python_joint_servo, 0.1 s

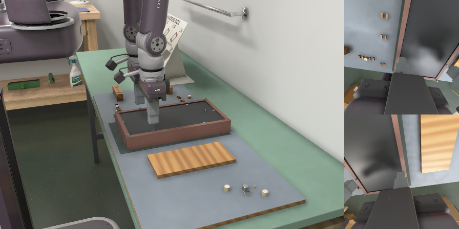R joints -9 39 48 101 -2 -9 10, 314 -148 94, 0 1 -100, 1 -100 -1, 0. L joints -37 44 42 93 1 1 36, 312 1 92, 0 0 -100, 1 -100 0, 0. Torso joints 832. Base. Camera 83 -977 524, 30 85 -44, 94 -33 0
right.servo_j([-0.158, 0.688, 0.834, 1.769, -0.031, -0.154, 0.178])
right.gripper.move(0.000)
left.servo_j([-0.642, 0.769, 0.730, 1.621, 0.020, 0.016, 0.633])
left.gripper.move(0.000)
torso.move(0.832)
base.move(0.000, 0.000, 0.000)

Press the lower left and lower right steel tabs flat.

right.servo_j([-0.157, 0.751, 0.842, 1.717, -0.032, -0.171, 0.186])
left.servo_j([-0.632, 0.823, 0.735, 1.581, 0.016, -0.003, 0.625])
